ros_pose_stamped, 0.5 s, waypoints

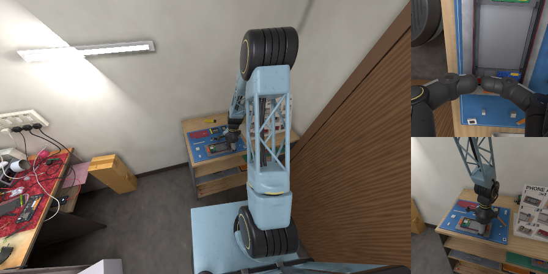R 599 -64 40, -3 -1 -100, 99 14 -3, 3, tips 0 -15 159, 30 114 166, 0 12 161, -30 112 167. Camera 18 193 852, 65 -9 -75, -13 -99 0
pose: {position: {x: 0.5995, y: -0.0642, z: 0.0404}, orientation: {x: -0.657, y: -0.753, z: 0.015, w: 0.009}}
gripper: {position: 0.0033}
thumb: {thumb_x: 0.0000, thumb_y: -0.0146, thumb_z: 0.1586}
index: {index_x: 0.0303, index_y: 0.1143, index_z: 0.1658}
middle: {middle_x: 0.0000, middle_y: 0.0120, middle_z: 0.1605}
ring: {ring_x: -0.0303, ring_y: 0.1121, ring_z: 0.1667}

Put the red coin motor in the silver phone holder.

pose: {position: {x: 0.5993, y: -0.0626, z: 0.0367}, orientation: {x: -0.657, y: -0.754, z: 0.014, w: 0.009}}
gripper: {position: 0.0000}
thumb: {thumb_x: 0.0000, thumb_y: -0.0122, thumb_z: 0.1566}
index: {index_x: 0.0303, index_y: 0.1173, index_z: 0.1633}
middle: {middle_x: 0.0000, middle_y: 0.0073, middle_z: 0.1584}
ring: {ring_x: -0.0303, ring_y: 0.1126, ring_z: 0.1663}
